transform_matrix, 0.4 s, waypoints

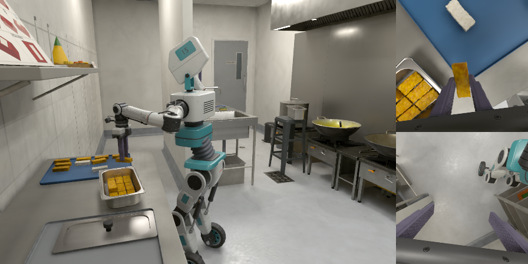R 233 -451 423, 0 0 -100, 0 100 0, 128. L 205 516 99, 1 0 -100, 24 -97 0, 32. Base. Camera -719 1567 555, 41 -88 -23, -91 -42 -1
right matrix: -1.000 0.000 0.001 0.233 0.000 1.000 0.000 -0.451 -0.001 0.000 -1.000 0.423; gripper: 0.128
left matrix: 0.971 0.238 0.006 0.205 0.238 -0.971 0.001 0.516 0.006 0.001 -1.000 0.099; gripper: 0.032
base: 0.000 0.000 0.000

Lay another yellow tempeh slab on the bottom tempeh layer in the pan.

right matrix: -1.000 0.000 0.000 0.233 0.000 1.000 0.000 -0.452 0.000 0.000 -1.000 0.423
left matrix: 0.976 -0.219 0.003 0.132 -0.219 -0.976 0.007 0.589 0.002 -0.007 -1.000 0.100; gripper: 0.030
